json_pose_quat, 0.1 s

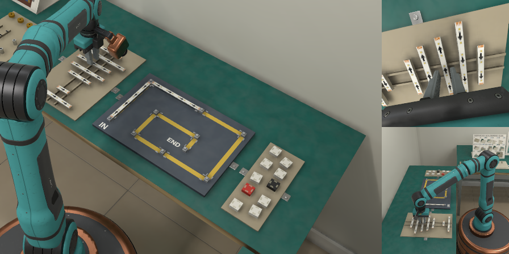R 638 149 40, 0 0 -100, 98 -21 0, 23. Camera -392 -541 1179, 60 18 -78, 36 -93 7
{"arm": {"position": [0.638, 0.149, 0.040], "rotation": [0.000, -0.776, -0.630, -0.002], "gripper": 0.023}}

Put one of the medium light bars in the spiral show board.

{"arm": {"position": [0.638, 0.148, 0.024], "rotation": [0.000, -0.775, -0.632, -0.001]}}
